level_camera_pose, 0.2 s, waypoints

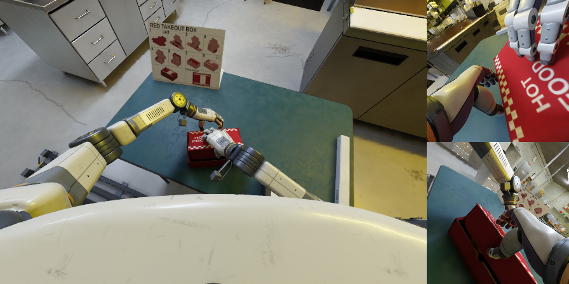R -10 591 293, -21 94 27, -58 -34 74, 66, tips 14 5 124, 21 86 125, 4 86 125, -13 86 122, -27 89 109. L -6 669 419, 23 96 -18, -97 20 -16, 63, tips 15 -7 125, 21 -86 126, 4 -86 125, -13 -86 121, -27 -88 109. Base. Head 0 62. Camera 1473, 0 88 47, 100 0 0
R498648323479594527442466574066t500500500i500500500m500500500r500500500l500500500 L499667355523596482403520484063t500500500i500500500m500500500r500500500l500500500 B500500500 E500500

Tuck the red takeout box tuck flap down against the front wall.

R498651322480595525442468575063t497503500m500499500 Lt502498500m500501500
